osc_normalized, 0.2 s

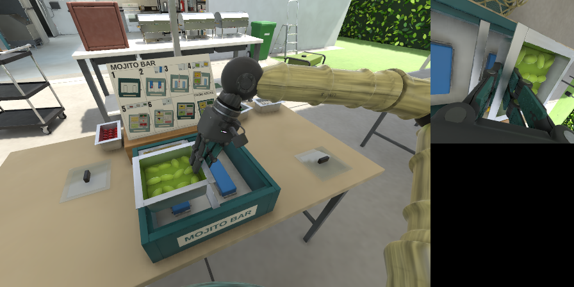R 470 -18 203, -11 44 -89, -23 86 45, 14. Base. Head -8 39. Camera 136 -13 537, 77 -11 -63, -14 -99 0

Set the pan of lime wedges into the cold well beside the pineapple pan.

[0.002, -0.004, -0.138, 0.003, -0.005, 0.013, 0.99, 0.000, 0.000, 0.000, 0.000, 0.000]
